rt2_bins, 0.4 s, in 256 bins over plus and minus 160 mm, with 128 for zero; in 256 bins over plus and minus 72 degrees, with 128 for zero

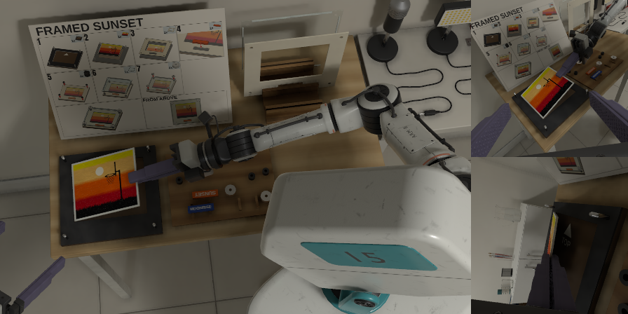R 556 128 866, 43 84 -33, -12 -31 -94, 2. L 494 378 1036, 33 -77 -55, -92 -40 0, 128. Base. Camera 41 234 2131, 31 -23 -92, -61 -80 0

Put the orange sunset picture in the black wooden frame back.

0 128 129 126 130 131 127 255 128 128 128 128 128 128 0 128 128 128
